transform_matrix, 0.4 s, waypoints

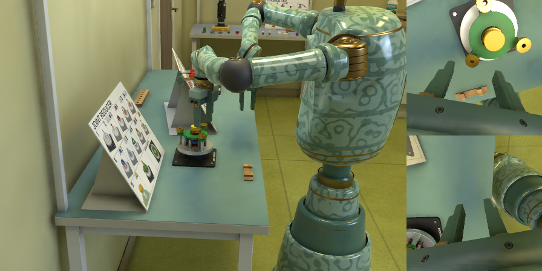R 329 -162 960, -1 -1 -100, -97 -26 1, 31. L 471 67 979, 1 -1 -100, -47 -88 1, 60. Base. Camera 307 1572 1538, 10 -92 -37, -99 -11 2
right matrix: 0.260 -0.965 -0.010 0.329 -0.966 -0.260 -0.007 -0.162 0.004 0.012 -1.000 0.960; gripper: 0.031
left matrix: 0.885 -0.466 0.006 0.471 -0.466 -0.885 -0.010 0.067 0.010 0.006 -1.000 0.979; gripper: 0.060
base: 0.000 0.000 0.000

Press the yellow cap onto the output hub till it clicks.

right matrix: 0.250 -0.968 -0.010 0.329 -0.968 -0.250 -0.009 -0.161 0.006 0.012 -1.000 0.961; gripper: 0.030
left matrix: 0.885 -0.466 0.000 0.412 -0.466 -0.885 -0.009 0.143 0.004 0.008 -1.000 0.971
